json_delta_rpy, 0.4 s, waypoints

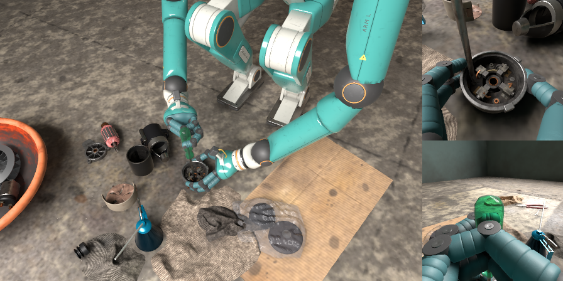R 460 -11 214, 72 69 3, 69 -72 4, 0, tips 0 1 131, 12 -33 55, -12 -32 54. L 420 -33 25, 41 -76 -50, -88 -47 -1, 71, tips 0 46 145, 12 -42 147, -12 -42 146. Camera 828 325 846, -51 -36 -78, -54 84 -4

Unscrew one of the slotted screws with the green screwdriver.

{"right": {"position": {"x": -1.8, "y": 15.6, "z": -6.3}, "rotation": {"roll": -4.4, "pitch": 0.6, "yaw": 8.3}, "thumb": {"thumb_x": 0.0, "thumb_y": 18.9, "thumb_z": -15.0}, "index": {"index_x": 0.0, "index_y": 25.2, "index_z": -32.7}, "middle": {"middle_x": 0.0, "middle_y": 38.9, "middle_z": -29.4}}, "left": {"position": {"x": -0.3, "y": -0.2, "z": 1.0}, "rotation": {"roll": -0.1, "pitch": 0.0, "yaw": 0.0}, "grip": 0.45, "thumb": {"thumb_x": 0.0, "thumb_y": -34.8, "thumb_z": -7.6}, "index": {"index_x": 0.0, "index_y": 28.8, "index_z": -5.9}, "middle": {"middle_x": 0.0, "middle_y": 29.1, "middle_z": -4.9}}}
